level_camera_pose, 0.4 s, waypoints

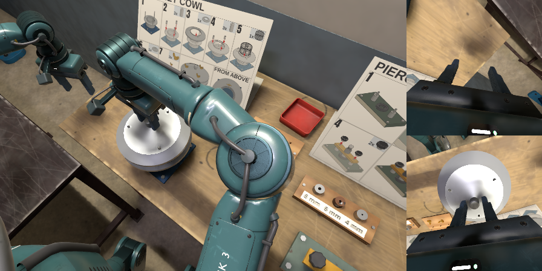R -163 515 336, 0 100 0, -80 0 60, 34. L -405 571 495, 0 100 -1, -97 0 22, 68. Base. Camera 690, -5 87 49, 100 5 0
R459629334500600500420500560034 L399643374500600499403500522068 B500500500

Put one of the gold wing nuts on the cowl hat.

R467623332500600500420500560031
